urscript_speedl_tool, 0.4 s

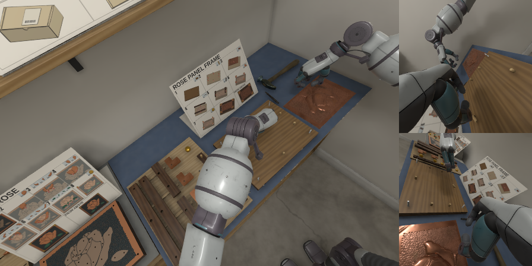R 394 699 645, 0 100 0, -100 0 0, 12, tips 25 36 133, 26 81 135, 8 55 93. L 143 692 449, -8 90 43, -84 17 -51, 10, tips 24 -37 133, 26 -80 135, 9 -54 93. Base. Camera 1607, -14 84 53, 99 16 0

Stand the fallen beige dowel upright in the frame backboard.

speedl(in_tool([0.000, 0.000, 0.000, 0.00, 0.00, 0.00]), a=5) # right
rq_move(230) # right
set_thumb([0.000, 0.000, 0.000]) # right
set_index([0.000, 0.000, 0.000]) # right
set_middle([0.000, 0.000, 0.000]) # right
speedl(in_tool([-0.069, 0.021, 0.026, -0.26, 0.26, -1.18]), a=5) # left
rq_move(234) # left
set_thumb([0.000, 0.000, 0.000]) # left
set_index([0.000, 0.000, 0.000]) # left
set_middle([0.000, 0.000, 0.000]) # left
set_base([0.000, 0.000, 0.000])
